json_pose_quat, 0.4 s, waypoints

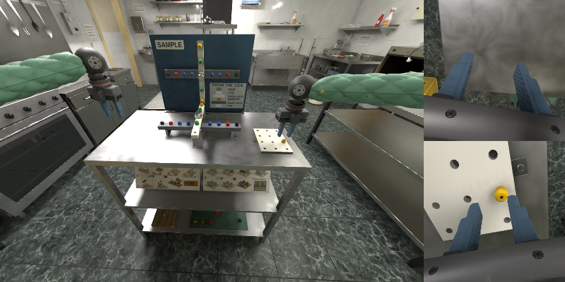R 689 -329 63, 0 0 -100, -3 -100 0, 32. L 724 441 142, 0 0 -100, -14 -99 0, 50. Camera 148 1 430, 80 1 -60, 1 -100 0
{"right": {"position": [0.689, -0.329, 0.063], "rotation": [0.002, -1.000, 0.014, 0.001], "gripper": 0.032}, "left": {"position": [0.724, 0.441, 0.142], "rotation": [0.001, -0.997, 0.072, 0.000], "gripper": 0.050}}

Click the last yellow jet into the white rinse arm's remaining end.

{"right": {"position": [0.689, -0.339, 0.030], "rotation": [0.000, -1.000, 0.014, 0.001]}}
